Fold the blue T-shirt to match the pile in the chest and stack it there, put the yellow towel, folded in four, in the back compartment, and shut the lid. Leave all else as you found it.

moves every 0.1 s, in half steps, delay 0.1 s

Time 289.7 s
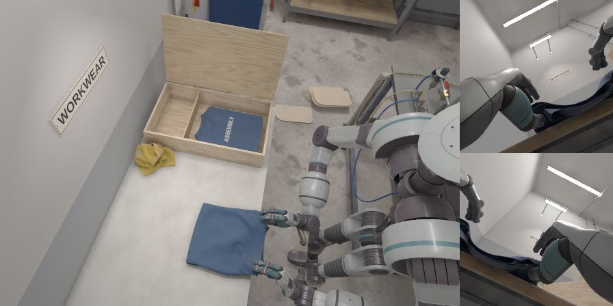C557 R557810365401514504486401501042t521527653i530589655m506589654e644788466 L546810311407514534513599495042t521473653i529411654m506411655e699794252

R491498501501500496500i500499500m500499501 L491500501498500495500m500501500
R489498502500500494500 L489498502498500493500i500501500
R489498502500500494500t500501500m500499500 L489498502498500493500t500499500
R489498502500500494500 L489498502498500495500
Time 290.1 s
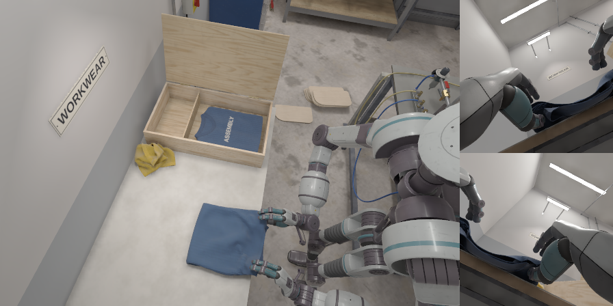C557 R555810365402517504483402501041t521527653i530588655m506589655e644788466 L544810312408518534517598494041t521473653i529412654m506411655e699794252

R489498502500500494500m500499500 L489498502498500495500m500501500
R489498501500500494500 L489498502498500495500t500497500i500502500m500502500
R489498501499500496500t500501500i500499500 L489498502498500495500t500499500i500501500m500501500
R491500501499500496500 L490500503498500495500t500498500i500502500m500501500
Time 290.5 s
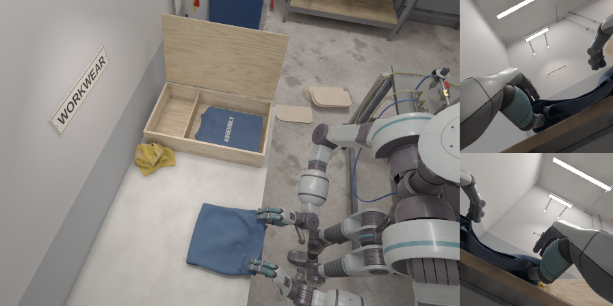C557 R553809366402521504479402501040t521528653i530588655m506588655e643787467 L542809312409522534521597492037t522471653i529413654m506413655e698795252

R493500502500500494500t500501500i500497500m500498500 L493500502499500496500t500500501m500502500
R495500502t500502500m500499500e492494504 L495502502t500499500m500501500
R496500501t501509499i500493499m500497499 L496502501t500491498i500506499m500504499
R498504499t500502500i500498500m500497500 Lt500497500i501502500m500502500
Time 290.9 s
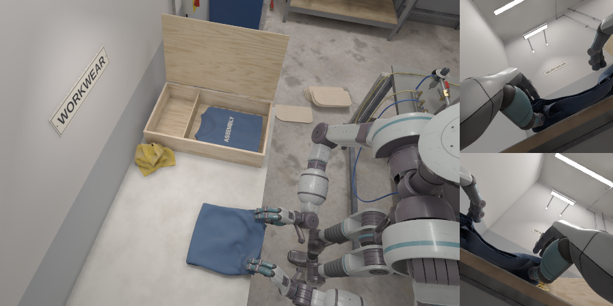C557 R551809366403524504476403501034t522531653i530584655m506586654e642786468 L540810313409524534523597492033t522468653i529416654m506415654e697795252

Rt500502500i500497500m500498500 L500504500t500494499i500503499m500502499
R502502501t500511498i500491498m500495499 Lt500503501i500499501m500500501
R500502500t500501500i500497500m500498500 L502502501t500499500i500503500m500504500
R500504500t500499500m499500500 L501504498t500499501i500503501
